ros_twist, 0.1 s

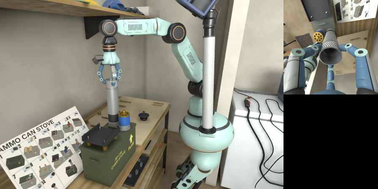R 396 363 420, 0 -1 -100, 72 -70 1, 52, tips 0 -34 146, 28 17 146, -31 18 147. Base. Camera -66 1107 659, 35 -87 -34, -93 -37 0

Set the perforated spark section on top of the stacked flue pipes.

twist: {linear: {x: 0.001, y: 0.001, z: -0.024}, angular: {x: 0.00, y: 0.00, z: 0.00}}
gripper: {position: 0.038}
thumb: {thumb_x: 0.000, thumb_y: 0.000, thumb_z: 0.000}
index: {index_x: 0.000, index_y: 0.000, index_z: 0.000}
middle: {middle_x: 0.000, middle_y: 0.000, middle_z: 0.000}
cmd_vel: {linear: {x: 0.000, y: 0.000}, angular: {z: 0.00}}
